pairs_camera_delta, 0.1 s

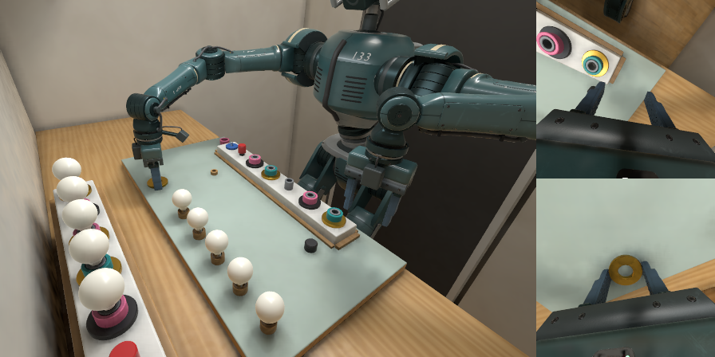R -314 4 792, -5 85 52, 37 50 -78, 54. L 199 65 564, -5 85 52, 79 35 -50, 70. Base. Camera 1287, 5 -85 -52

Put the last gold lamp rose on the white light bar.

R: position x=+0 y=+0 z=+0 grip=-10 | L: position x=+0 y=+0 z=+0 | base forward=+0 left=+0 turn_left=+0.0
